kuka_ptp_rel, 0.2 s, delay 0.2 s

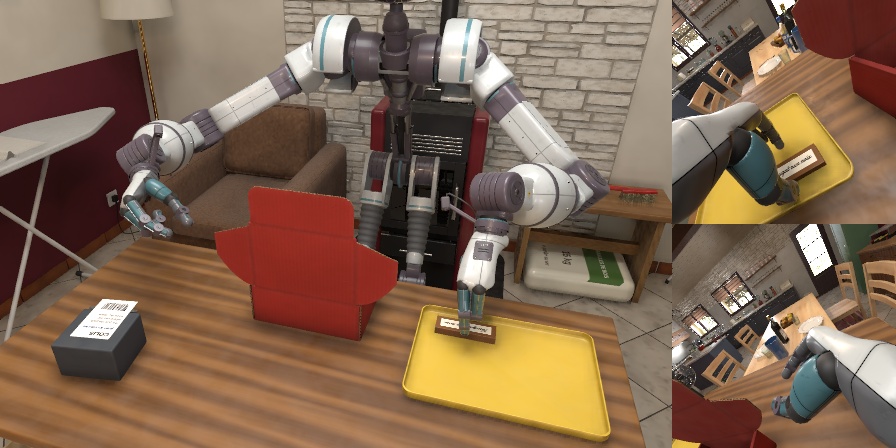R joints 64 52 -33 89 93 -38 42, 864 -289 205, 19 89 -42, 98 -21 0, 19, tips 21 30 154, 23 86 155, 9 54 93. L joints 60 45 -32 102 39 -78 32, 780 309 52, -1 0 -100, -100 1 1, 38, tips 22 -18 153, 22 -99 155, 9 -55 93. Torso joints 484. Base. Camera 1627 307 699, -84 -27 -48, -30 95 -1

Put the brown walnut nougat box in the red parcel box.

R: PTP_REL {A1 0.00, A2 0.02, A3 -0.01, A4 0.06, A5 -0.04, A6 0.02, A7 0.06}
R: GRIP(19.6)
L: PTP_REL {A1 -0.39, A2 -0.01, A3 -0.03, A4 -0.11, A5 -0.22, A6 0.45, A7 0.01}
L: GRIP(35.4)
L: SET_thumb({thumb_x 0.0, thumb_y 1.8, thumb_z 0.0})
L: SET_index({index_x 0.0, index_y 2.2, index_z 0.0})
